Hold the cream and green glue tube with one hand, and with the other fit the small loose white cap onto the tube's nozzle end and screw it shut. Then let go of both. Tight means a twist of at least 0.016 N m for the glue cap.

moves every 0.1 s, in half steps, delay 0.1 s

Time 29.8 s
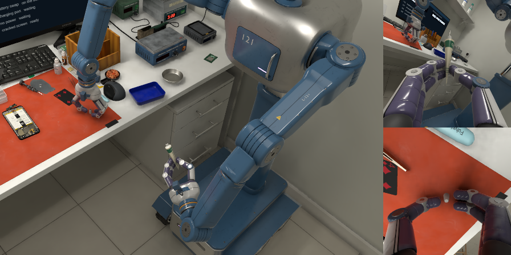C545 R434761513501600500597499475021t500480629i512519631m488518630e465629538 L515741444472492596586455522002t500510645i512490647m488493646e568676419

hold
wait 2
Rt500506500i500495500m500495500
R504494510
Ri500495500m500495500
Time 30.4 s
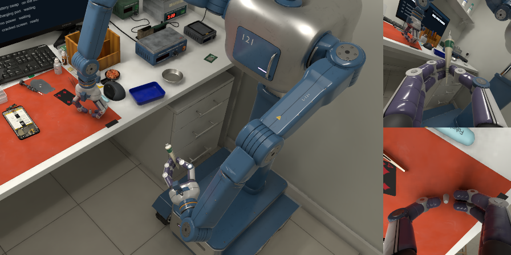C545 R434762513501600500597499475019t500481629i512518631m488518630e465629538 L515741444472492596586455522002t500510645i512490647m488493646e568676419

R505494509t500503500i500495500m500495500
Rt500503500i500495500m500495500
Ri500495500m500495500
Rt500503500i500495500m500495500
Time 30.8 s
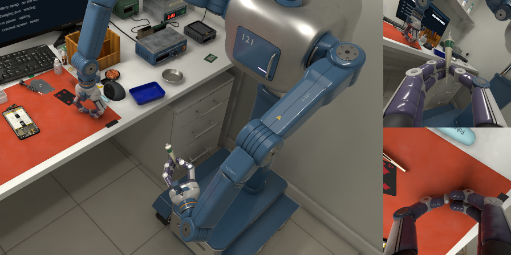C545 R434762513501600500597499475007t500487630i512512631m488511630e465629538 L515741444472492596586455522002t500510645i512490647m488493646e568676419

Rt500504500i500494500m500495500
Rt500500499i500499499m500500499
Rt500502498i500497498m500500499 Lm500508497
Rt500503497i500496497m500500499
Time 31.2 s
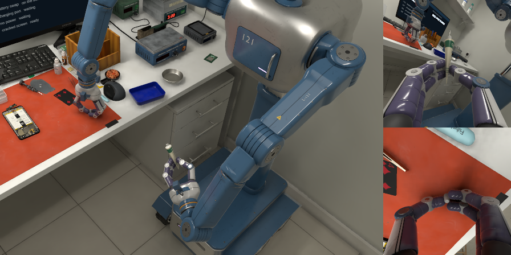C545 R434761513501600500597499475003t500488630i512510632m488506630e465629538 L515741444472492596586455522002t500510645i512490647m488493646e568676419

hold
Rm500498500
hold
hold
hold
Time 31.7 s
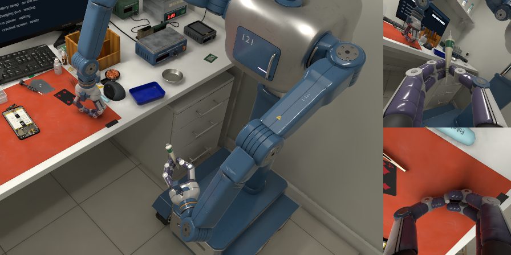C545 R434762513501600500597499475002t500488629i512510631m488505630e465629538 L515741444472492596586455522002t500510645i512490647m488492647e568676419

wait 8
R505488509
R505484509
R507480509t500504498i500495497
R506478511
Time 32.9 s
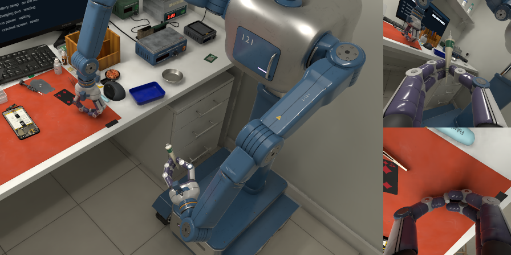C545 R434761513501600500597499475002t500488629i512510631m488505630e465628538 L515741444472492596586455522002t500510645i512490647m488492647e568676419

R507480509
R507484509
hold
hold
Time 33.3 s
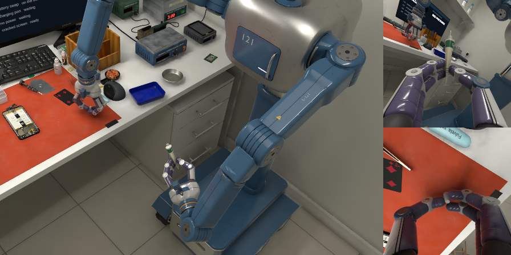C545 R434758513501600500597499475002t500489629i512510631m488505630e465626540 L515741444472492596586455522002t500510645i512490647m488492647e568676419

hold
R508474507
R513454505500500500500
R530440491496502494500
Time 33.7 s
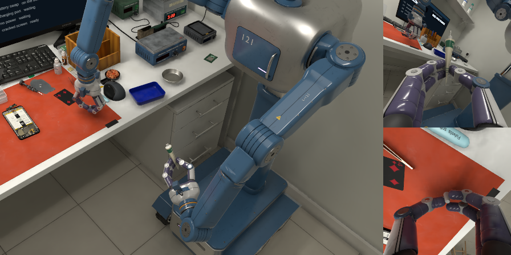C545 R434755512501600500597499475002t500489629i512510631m488505630e466625541 L515741444472492596586455522002t500510645i512490647m488492647e568676419

R550436473494506489500
R566438455492508484500
R576444447489508480500 Lt500486494m500510496
R581450440487508479500
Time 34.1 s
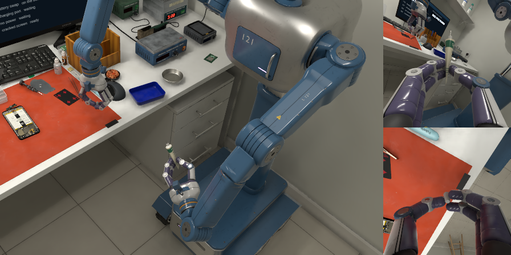C545 R444743503510599494595489472002t500489629i512510631m488505630e468616544 L515741445472492596586455522002t500510645i512490647m488492647e568676419

R582450441487510479500
R581452440488510478500
R579452437488510478500
R582452432488510478500
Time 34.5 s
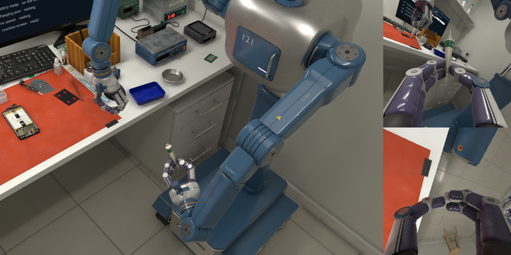C545 R461733488523596484590472467002t500489629i512510631m488505630e473607538 L515741445472492596586455522002t500510645i512490647m488493647e568676419

R580454431486510477500
R579454433486510475500
R578454435486510475500
R579456433486508475500
